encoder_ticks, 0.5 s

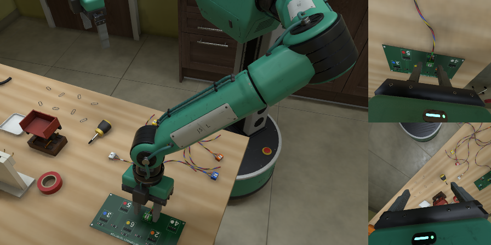R joints 106 16 -87 87 -75 98 -107, 578 6 286, 0 0 -100, 0 100 0, 110. L joints -66 136 36 86 96 -50 71, 682 424 36, 21 14 -97, -55 83 0, 40. Torso joints 577. Camera 797 764 750, -37 -56 -74, -83 56 -1
3250,2227,1056,3040,1191,3158,828,110,1296,3597,2454,3032,3140,1484,2859,40,577

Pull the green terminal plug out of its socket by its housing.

3249,2227,1055,3040,1190,3158,829,110,1297,3621,2413,3027,3160,1523,2860,40,577
